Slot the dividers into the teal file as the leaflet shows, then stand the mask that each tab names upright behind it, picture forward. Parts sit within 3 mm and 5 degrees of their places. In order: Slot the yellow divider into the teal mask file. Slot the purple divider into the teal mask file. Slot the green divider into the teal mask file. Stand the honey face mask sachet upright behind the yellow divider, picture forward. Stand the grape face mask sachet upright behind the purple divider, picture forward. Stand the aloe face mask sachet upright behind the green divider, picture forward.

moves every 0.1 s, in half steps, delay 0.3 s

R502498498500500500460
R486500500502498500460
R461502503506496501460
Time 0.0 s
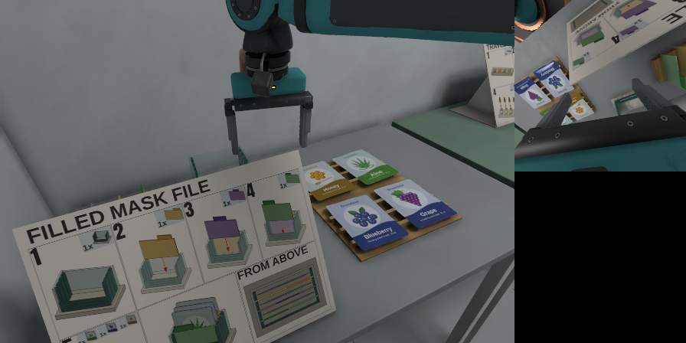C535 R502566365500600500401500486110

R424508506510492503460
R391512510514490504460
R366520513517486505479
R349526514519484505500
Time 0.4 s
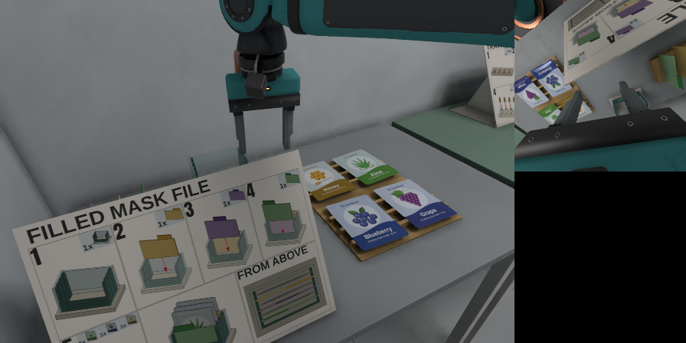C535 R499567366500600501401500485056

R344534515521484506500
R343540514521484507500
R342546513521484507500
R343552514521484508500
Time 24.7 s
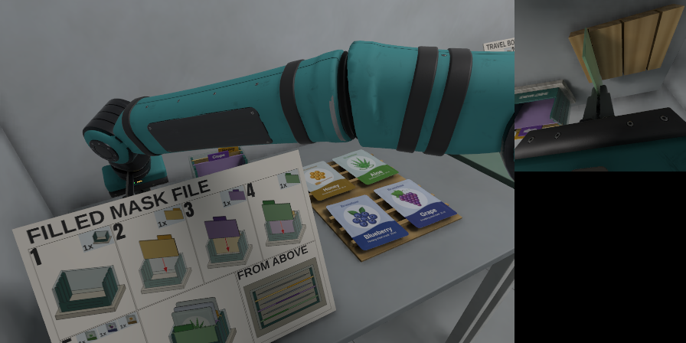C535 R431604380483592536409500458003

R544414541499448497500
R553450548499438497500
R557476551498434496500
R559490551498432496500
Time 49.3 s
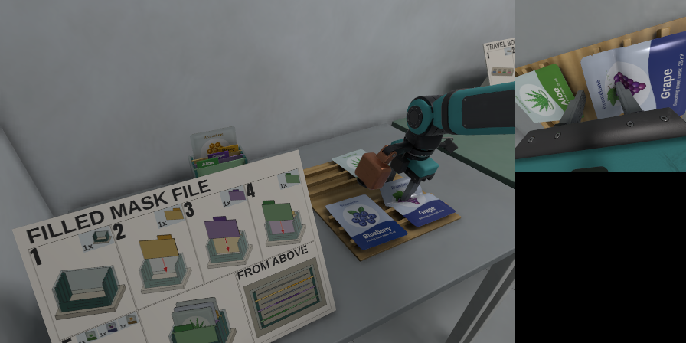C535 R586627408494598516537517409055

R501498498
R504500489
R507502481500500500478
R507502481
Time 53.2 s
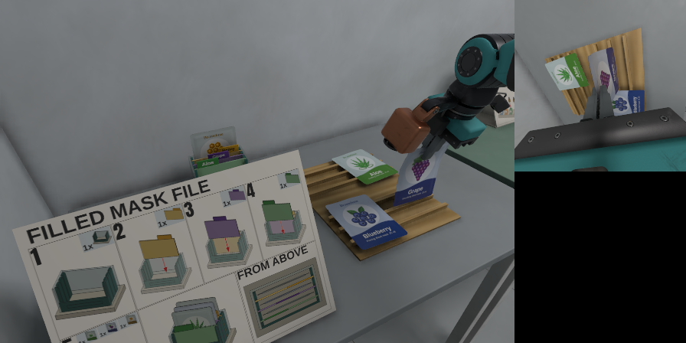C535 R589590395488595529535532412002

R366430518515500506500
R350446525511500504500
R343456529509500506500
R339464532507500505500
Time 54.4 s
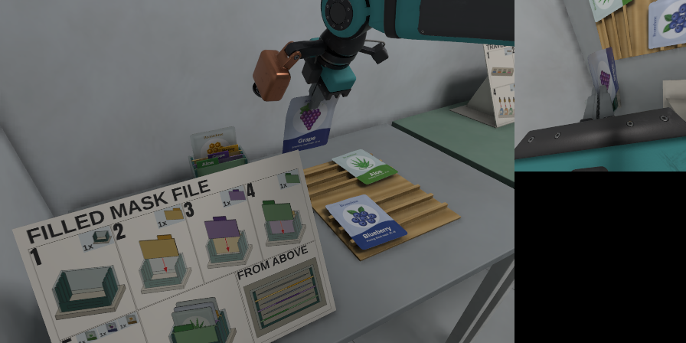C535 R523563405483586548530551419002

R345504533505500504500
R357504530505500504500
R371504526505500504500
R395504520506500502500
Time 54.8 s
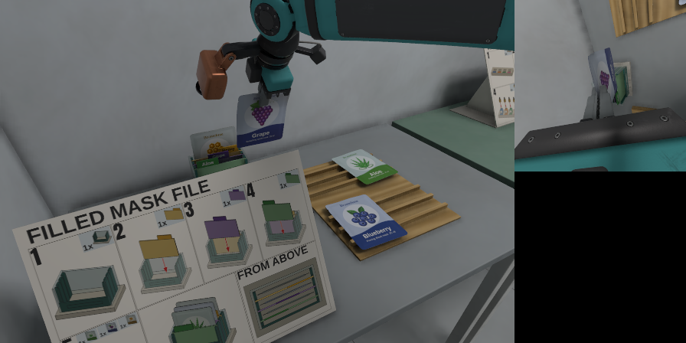C535 R496562411482584551529554421002

R418502515
R445500510504500501500
R466498507
R484498503
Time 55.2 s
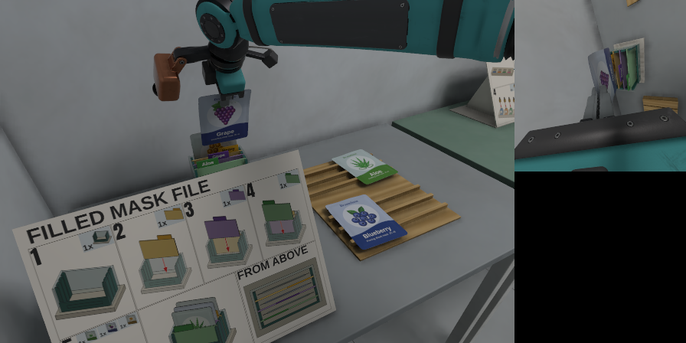C535 R475564415482583553528556422002

hold
hold
hold
hold
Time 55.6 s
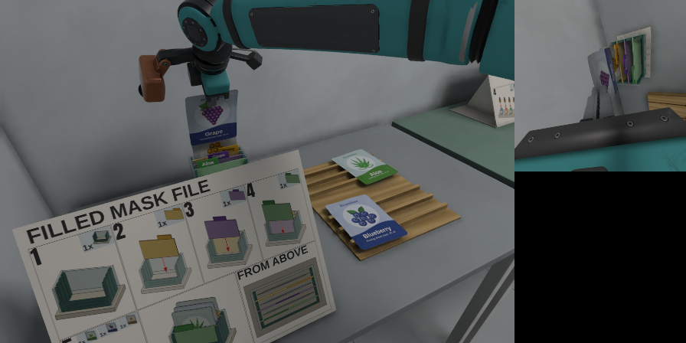C535 R469564417481582554528557423002

hold
hold
R503496497
hold
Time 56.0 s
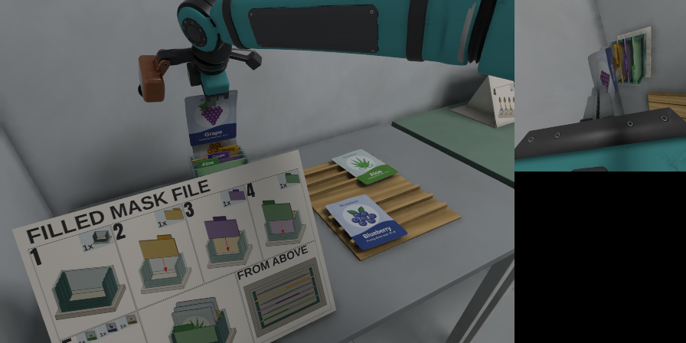C535 R469564417481582554528557423002

hold
hold
hold
hold
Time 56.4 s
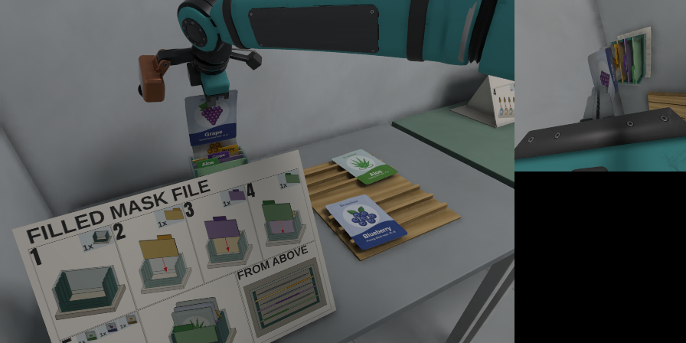C535 R469564417481582554528557423002

hold
hold
hold
hold
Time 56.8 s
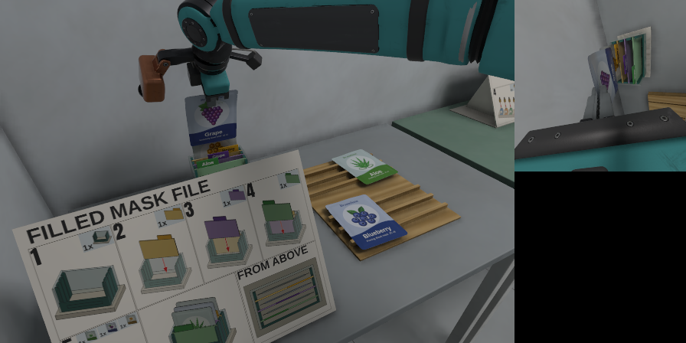C535 R469564417481582554528557423002

hold
hold
hold
hold
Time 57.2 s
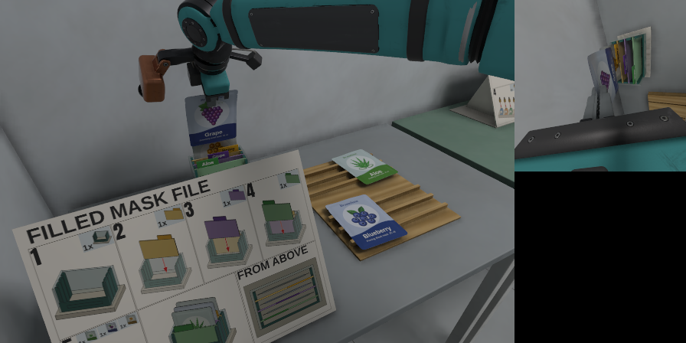C535 R469564417481582554528557423002

R501500496501500496500
R498504493505502491500
R497508490507502488500
R495510490505502487500
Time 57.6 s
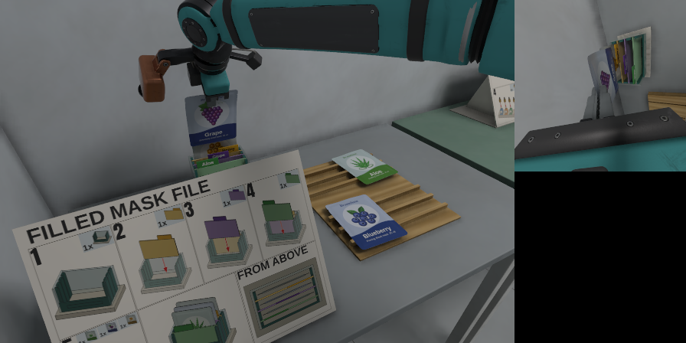C535 R469564417481582554528557423002

R497510490505502487500
R498510488505502487500
R497518490505502489500
R500528494
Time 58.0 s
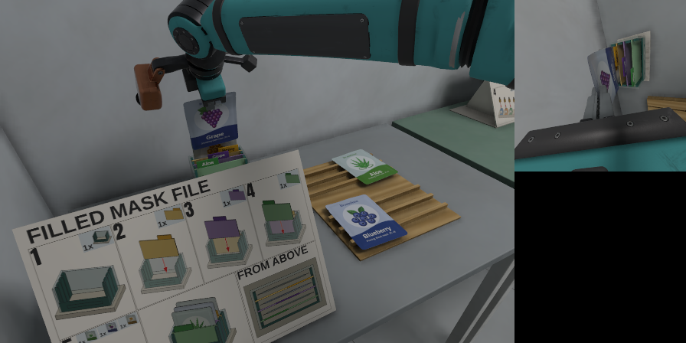C535 R468566415487582556531557424002

R501536498
R501538498500500500500
R499528497499500502500
R495516496
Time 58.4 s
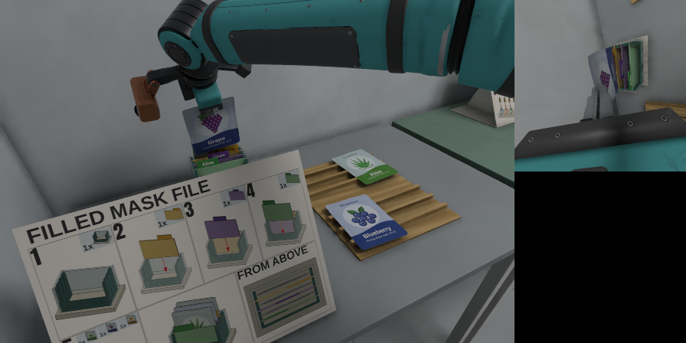C535 R468569414492581558533557425002

R497508497498500505500
R501506498497500507500
R507508499498500510500
R513512501497500512500
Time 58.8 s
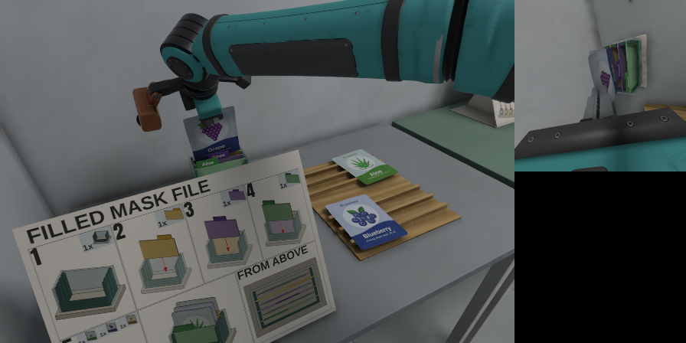C535 R467574414492581558533557425002

R516514502497500514500
R517512505495500513500
hold
hold
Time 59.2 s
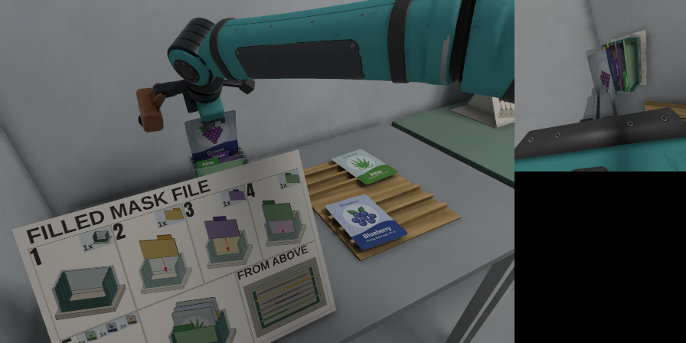C535 R467576414488582557530557424002

hold
hold
hold
hold
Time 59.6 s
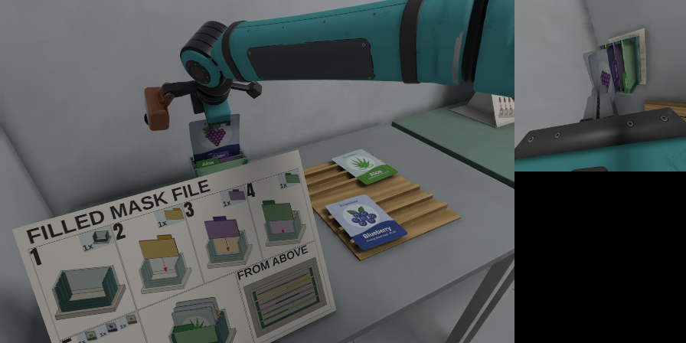C535 R469578415484582555527557423002

R503498499
R501506503491498497500
R500516506481498493500
R498526512470498489500
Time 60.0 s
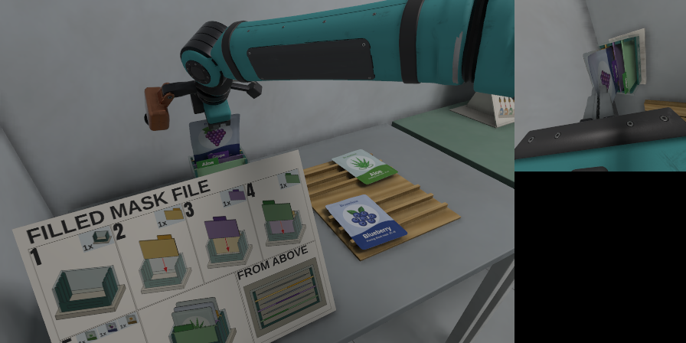C535 R469578415484582555527557423002

R497530514462498487500
R496532516459498485500
R496532516459496485500
R496530516458496487500
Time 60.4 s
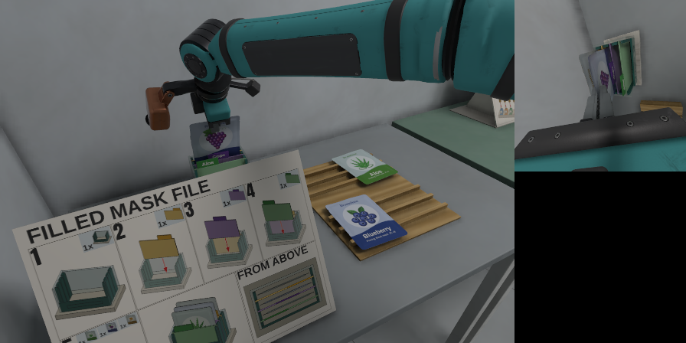C535 R469580416486587548529550418002

R497530514458498487500
R497530514458498486500
R497530514461498485500
R498532512468494488500
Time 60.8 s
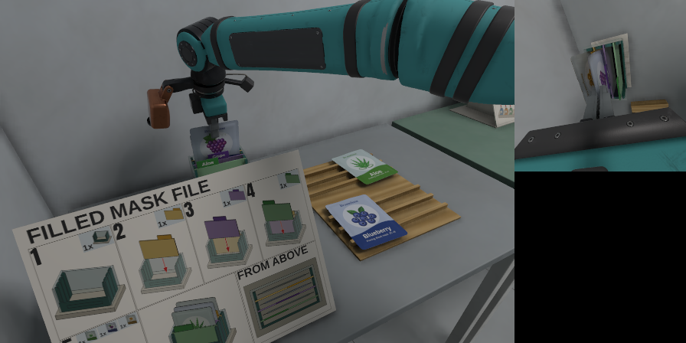C535 R468587419494597523535524409002

R498534510478492491500
R500524504
hold
hold
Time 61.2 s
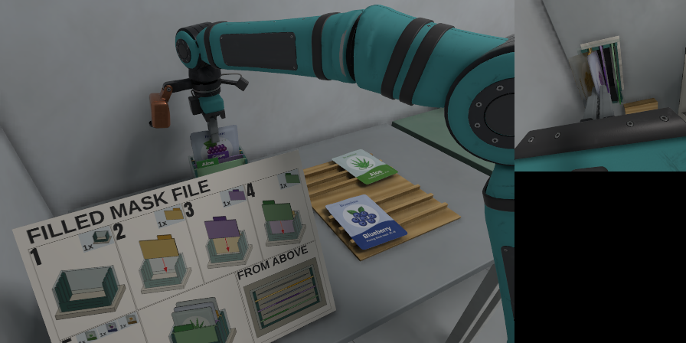C535 R467593422501600503538502407002

hold
hold
R500498504500500500510
R499496508
R499496508
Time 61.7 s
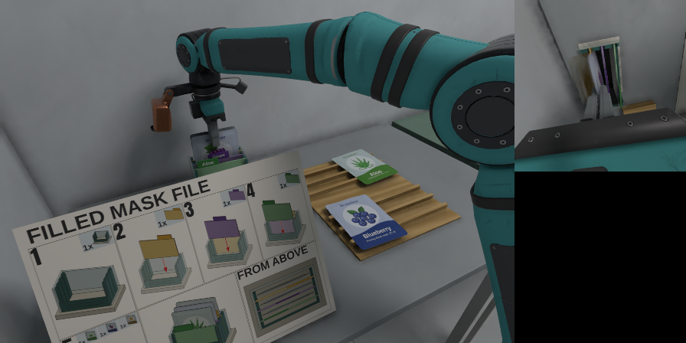C535 R467595422502600499539498408002

hold
hold
hold
hold
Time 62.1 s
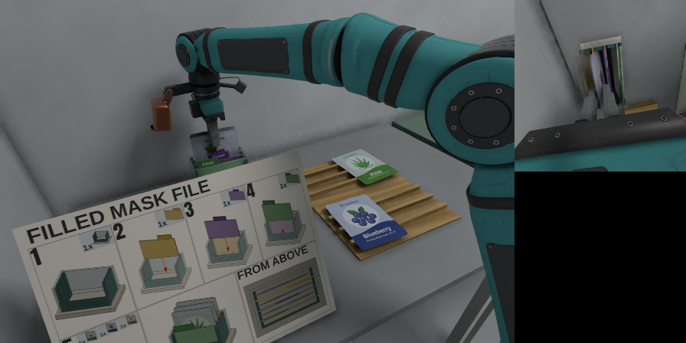C535 R467595424502600499539498408012

hold
hold
hold
R503494499
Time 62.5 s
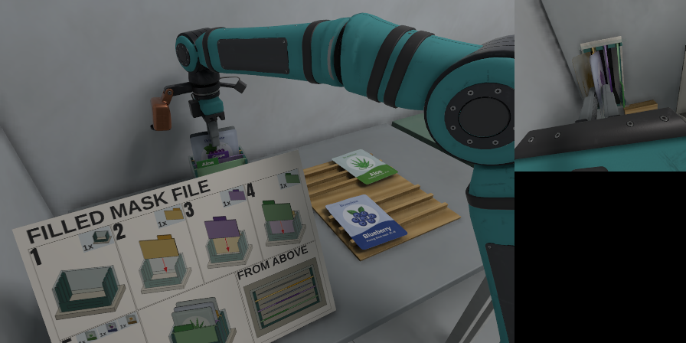C535 R467595424502600499539498408012

R503472499
R507448499
R534434506502500501500
R568438514504498502500
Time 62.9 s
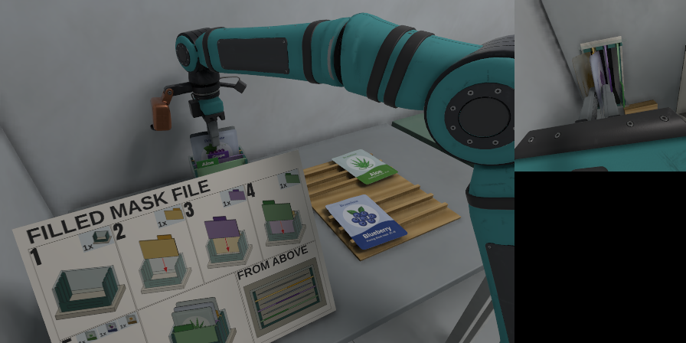C535 R467595424502600499539498408012

R606470526506498502500
R634508534507498505540
R648534536507498505540
R654546537507498503536
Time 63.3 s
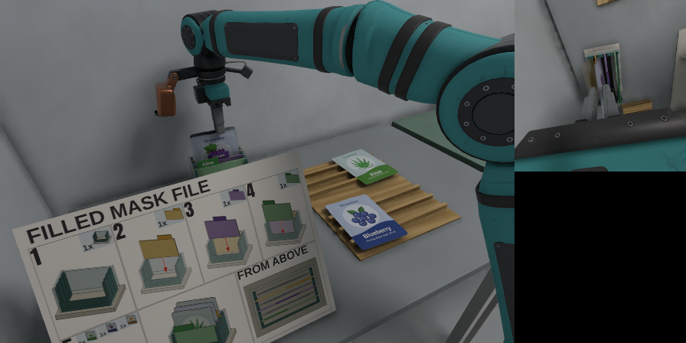C535 R473586425502600500540500408012

R656548538507496503500
R656548539509496504500
R658548539509498504500
R657548537509498504500
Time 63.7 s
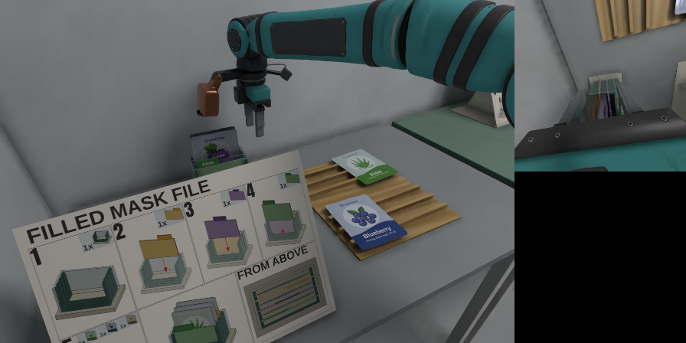C535 R496591432499600504541504409056

R657550538507498503500
R657550538507498503500
R656550539507498503500
R657548538508498502500
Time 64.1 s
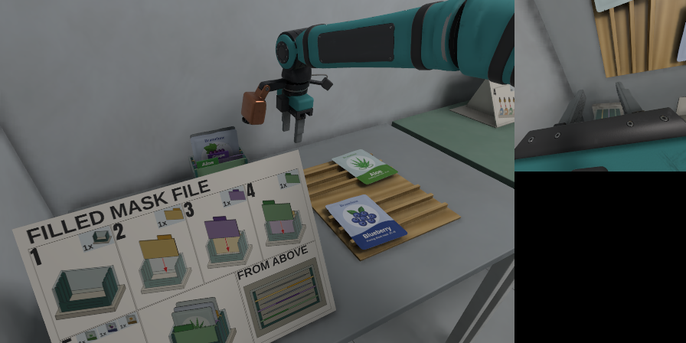C535 R522600438496600508543509410056

R651546537508496502500
R639542534508498502500
R614534527505498503500
R584524520505500503500
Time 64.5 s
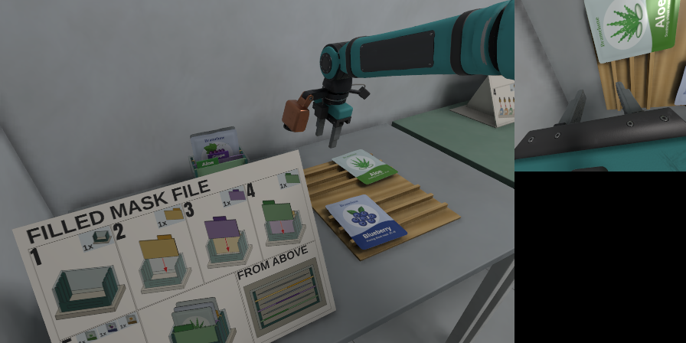C535 R544607444494599511543513411056

R550512512
R524504505503500499500
hold
hold
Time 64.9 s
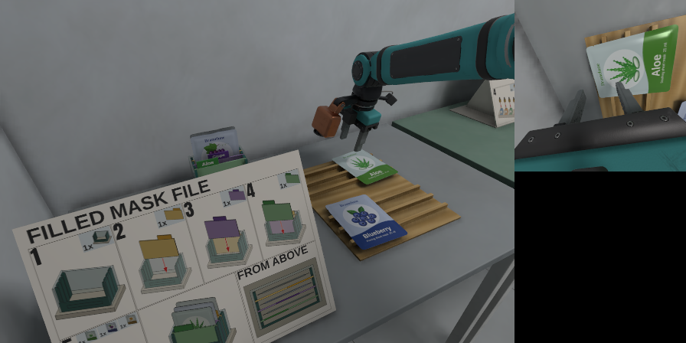C535 R565614449491598515544517412056

hold
R499498497
hold
R499498497
R496498498
hold
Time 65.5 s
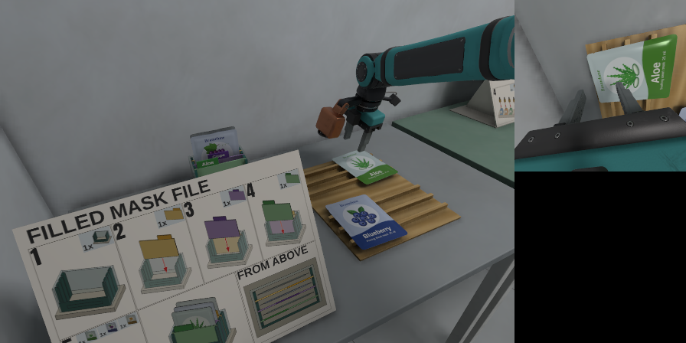C535 R567615450492598516544518412056

hold
R501498498
hold
hold
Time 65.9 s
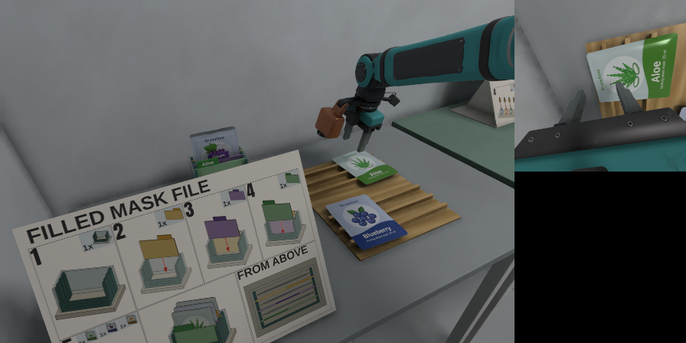C535 R566615450492598516544518412056

R501516498
R503534499
R503550499
R503554499
R501548498
R502538496
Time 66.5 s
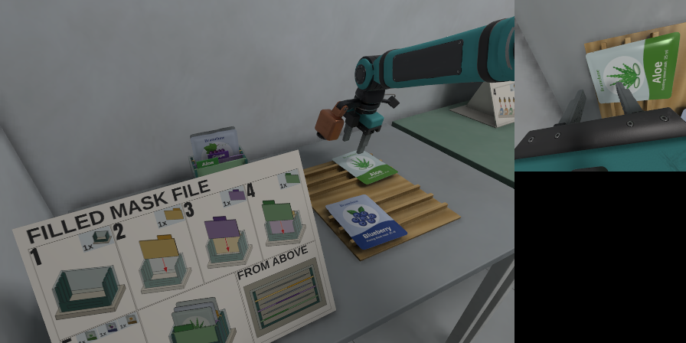C535 R566617450492598516544518412056

R501522498
hold
R501506498
R501502498500500500490
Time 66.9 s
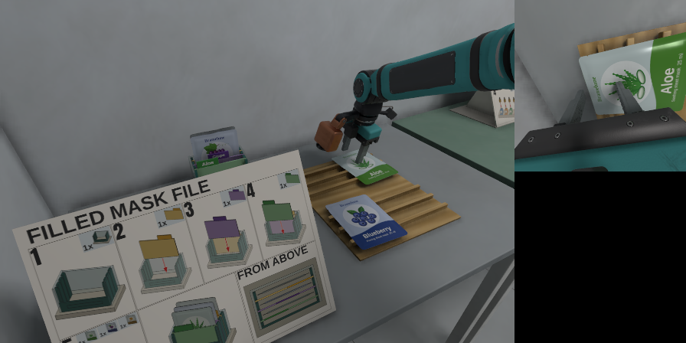C535 R566625450492598516544518412056

hold
hold
hold
R501498498
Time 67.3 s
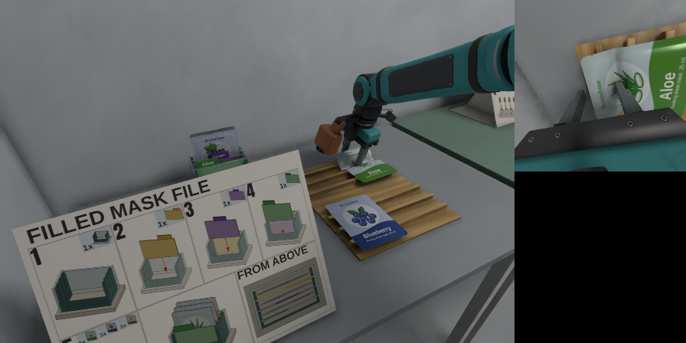C535 R566627450492598516544517412050

R505500489
R509502482500500500478
R509500482
hold
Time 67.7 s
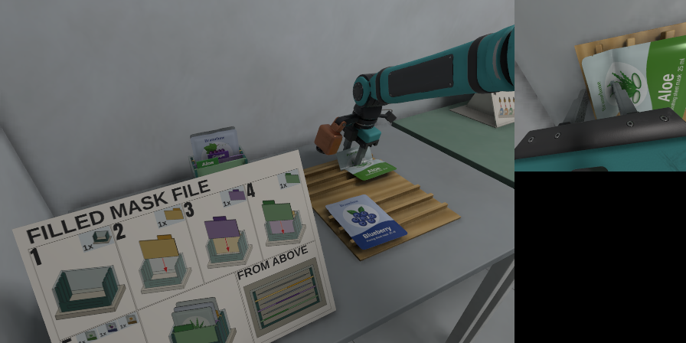C535 R566627450492599515544517412046

hold
R502496496
R503484495
R504472493
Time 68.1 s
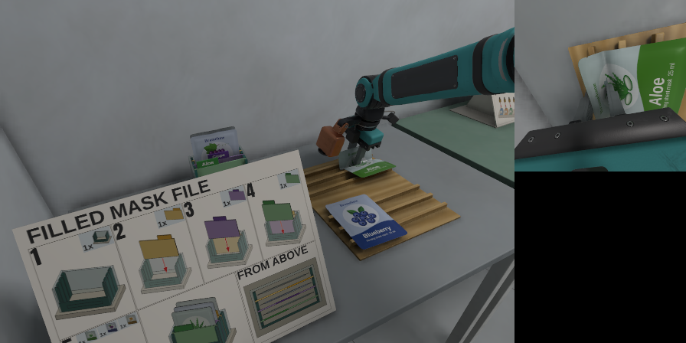C535 R568628448492599515544517412024

R504466493
R504468493500500500490
R503474495500500500490
R503478495500500500476
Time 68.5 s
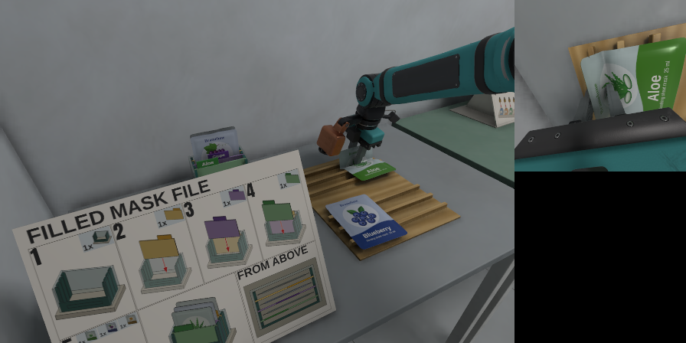C535 R568626447492599515544517412024

R502484496
hold
hold
hold
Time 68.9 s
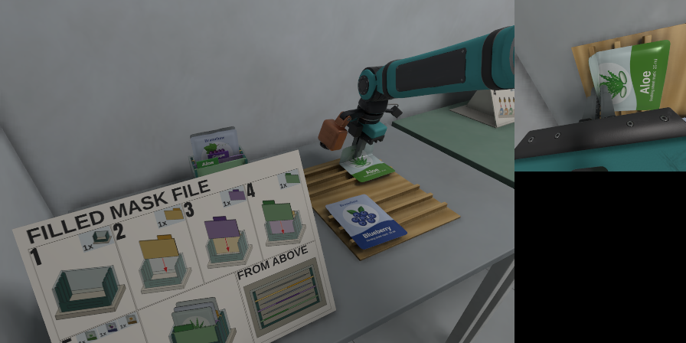C535 R568622446492599515544517412002

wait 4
R503498499
hold
hold
hold
R503490495500500500509
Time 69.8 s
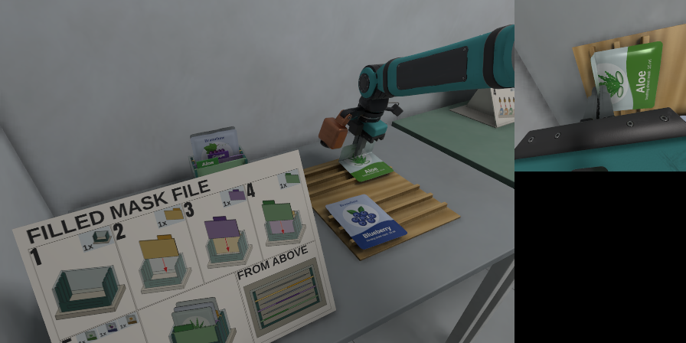C535 R568621446492599515544517412002

R504480493
R506462488502500501500
R509446482
R513424475505500503500
R516406468509500505500
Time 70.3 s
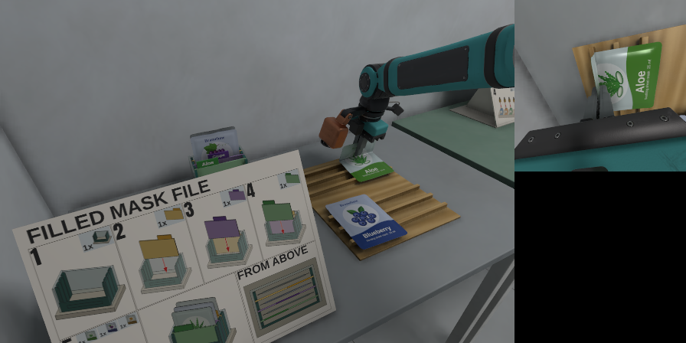C535 R569620446492599515544517412002

R516386463514500507500
R514372460520500510500
R499366457523500512500
R481366454527500514500
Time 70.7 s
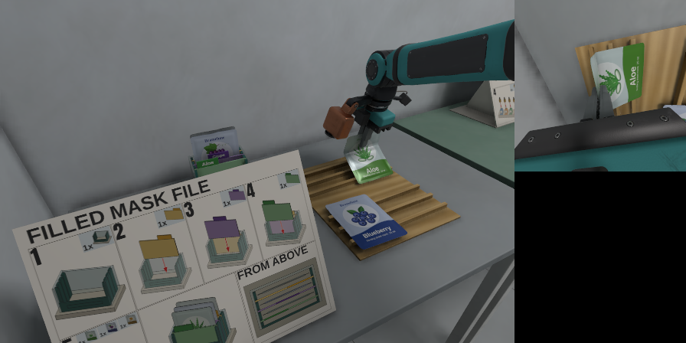C535 R570609442491598517544520412002

R455376455527502514500
R430388456525502513500
R402408460520504510500
R381424461514504507500
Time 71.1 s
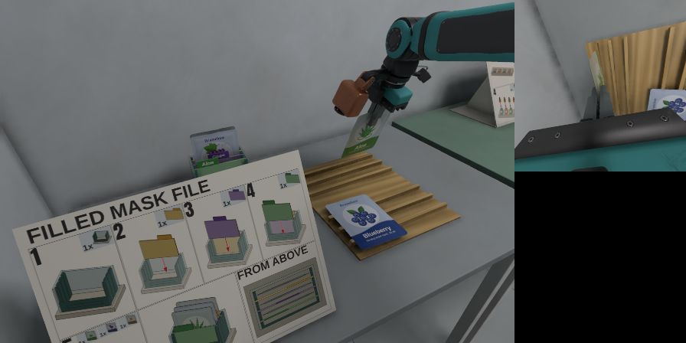C535 R571589436485595529543533416002

R362438464511504505500
R354450463508504506500
R349460464506504505500
R347468464506504505500
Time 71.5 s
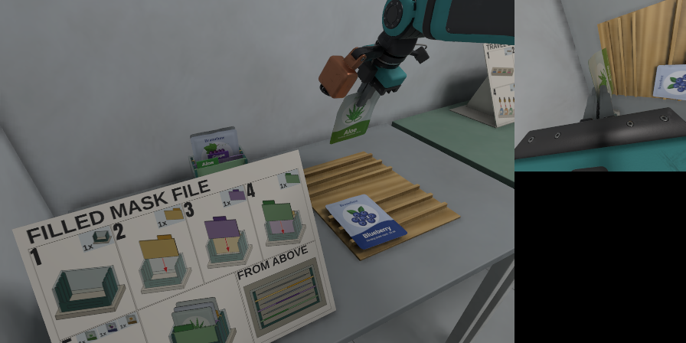C535 R557572429481589541539545419002

R345474465507504503500
R344480466507504503500
R344484467507504505500
R345488466507504505500
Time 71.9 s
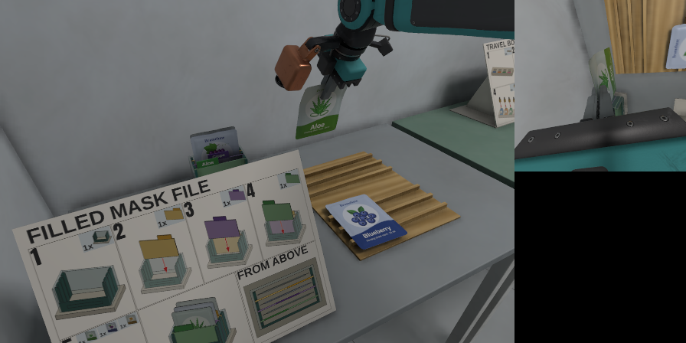C535 R533565424481587545535549420002

R347494466507504505500
R350498465507504505500
R362500468505504504500
R376502471505504504500
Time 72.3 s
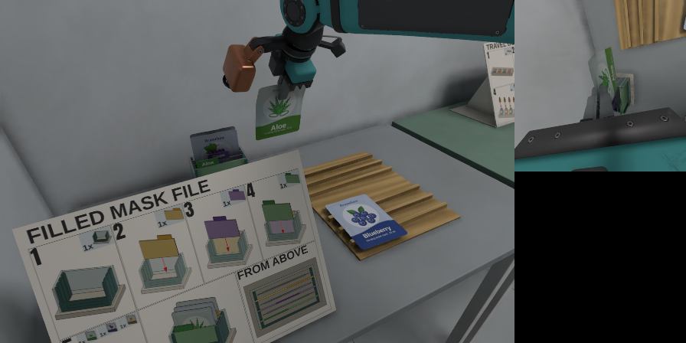C535 R507562419481585549532553421002

R402502477
R423502482504502501500
R447500487
R467498490
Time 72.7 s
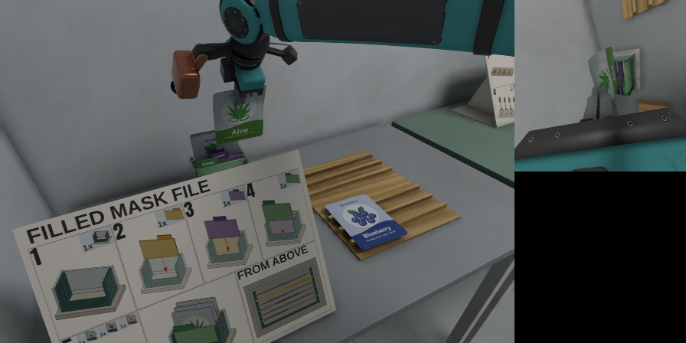C535 R483563414481583552529555422002

R485498495
hold
hold
R501498498
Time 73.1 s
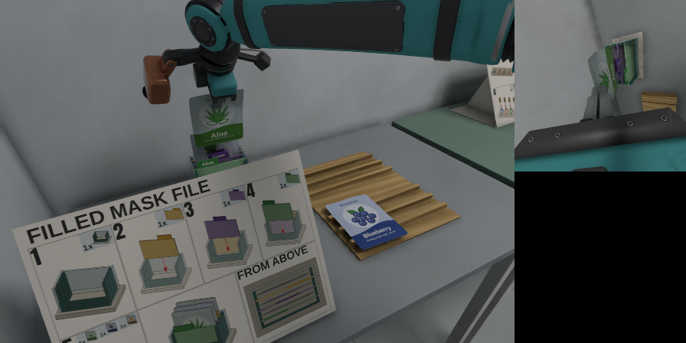C535 R472563411481582553528557423002

hold
hold
hold
R499504496503500499500
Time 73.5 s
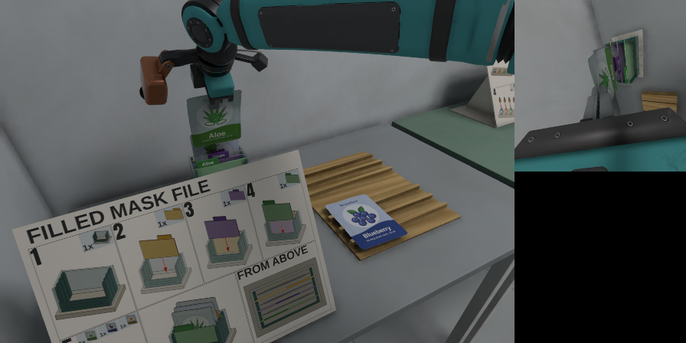C535 R472564411481582553528557423002

R498510495504500495500
R495516492505498491500
R495520492504498489500
R493520491504498489500
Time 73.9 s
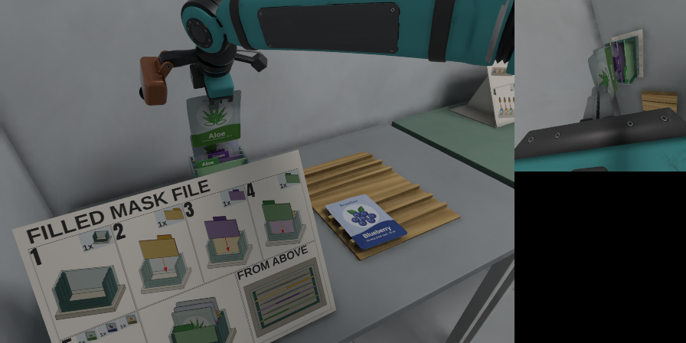C535 R471564411481582554528557423002

R494520493505498489500
R496524494
R499530497502500496500
R501536498
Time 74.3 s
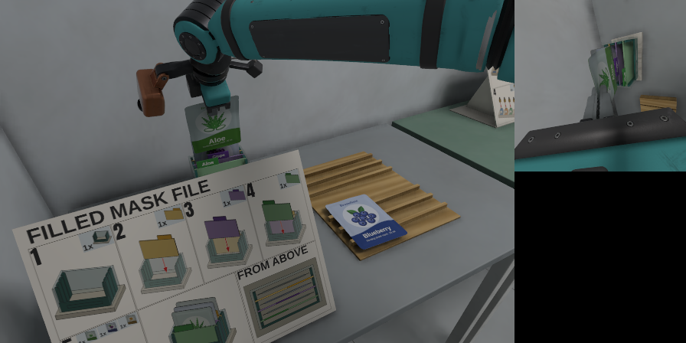C535 R470567410485582555532557425002

R501536498
R500528496
R495516496499500502500
R495508496498500504500
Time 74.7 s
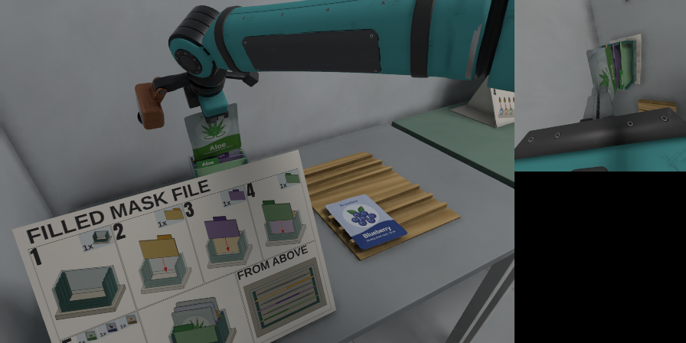C535 R469572410487582556534557425002

R499508497497500507500
R507510499496500509500
R513512501496500514500
R516512503496500514500
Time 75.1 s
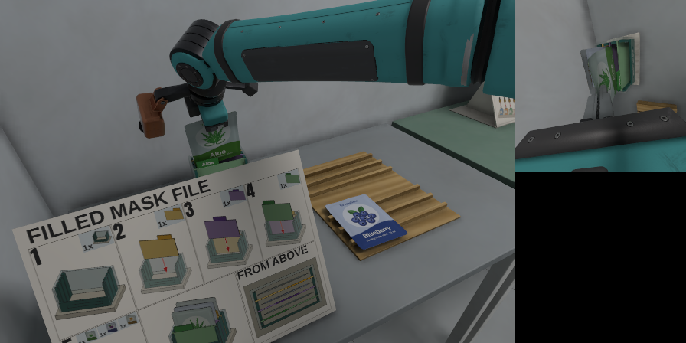C535 R468577409487582556534557425002

R516510504497500514500
R512508503
hold
hold
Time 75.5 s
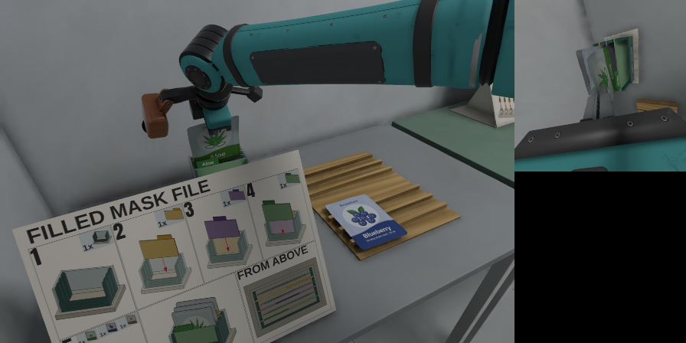C535 R470579410482582554530557424002

hold
hold
hold
hold
